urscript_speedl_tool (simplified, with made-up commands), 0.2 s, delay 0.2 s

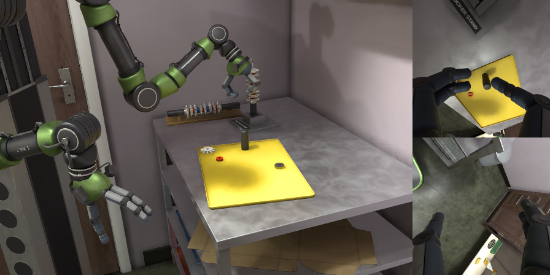R -227 531 771, 54 82 -18, 78 -57 -25, 126, tips 0 -75 146, 12 74 147, -12 74 147. L 98 466 1450, 5 100 -4, 92 -7 -38, 30, tips 0 24 129, 12 -23 131, -12 -23 130. Base. Camera 1435, -3 39 92, 100 7 0

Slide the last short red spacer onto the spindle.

right: speedl(in_tool([0.000, 0.000, 0.000, 0.00, 0.00, 0.00]), a=5)
right: rq_move(0)
right: set_thumb([0.000, 0.000, 0.000])
right: set_index([0.000, 0.000, 0.000])
right: set_middle([0.000, 0.000, 0.000])
left: speedl(in_tool([-0.200, 0.002, 0.133, -0.07, -0.07, 0.53]), a=5)
left: rq_move(195)
left: set_thumb([0.000, 0.000, 0.000])
left: set_index([0.000, 0.000, 0.000])
left: set_middle([0.000, 0.000, 0.000])
set_base([0.000, 0.000, 0.00])
